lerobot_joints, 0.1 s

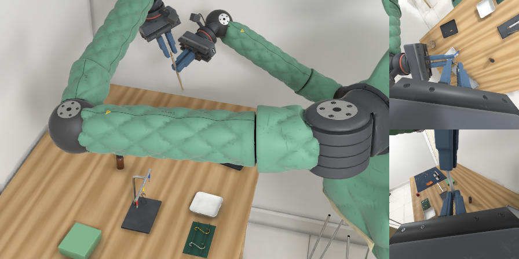R joints 40 14 -34 97 -87 76 -50, 753 118 1129, -18 93 -33, 98 20 1, 7. L joints 80 44 -72 102 103 -94 -130, 754 147 1193, -19 -28 -94, 13 94 -30, 14. Torso joints 807. Camera -389 1003 2053, 60 -50 -63, -63 -78 3
{"right_j1.pos": 39.9, "right_j2.pos": 13.8, "right_j3.pos": -33.7, "right_j4.pos": 97.4, "right_j5.pos": -86.6, "right_j6.pos": 76.2, "right_j7.pos": -50.3, "right_grip.pos": 6, "left_j1.pos": 80.1, "left_j2.pos": 43.9, "left_j3.pos": -72.2, "left_j4.pos": 102.4, "left_j5.pos": 102.7, "left_j6.pos": -93.8, "left_j7.pos": -129.9, "left_grip.pos": 13, "t1.pos": 806.9}

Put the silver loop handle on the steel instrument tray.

{"right_j1.pos": 39.8, "right_j2.pos": 13.8, "right_j3.pos": -33.7, "right_j4.pos": 97.3, "right_j5.pos": -86.7, "right_j6.pos": 76.2, "right_j7.pos": -50.5, "right_grip.pos": 0, "left_j1.pos": 78.3, "left_j2.pos": 46.1, "left_j3.pos": -71.0, "left_j4.pos": 103.1, "left_j5.pos": 105.2, "left_j6.pos": -88.6, "left_j7.pos": -108.6, "left_grip.pos": 13, "t1.pos": 808.7}
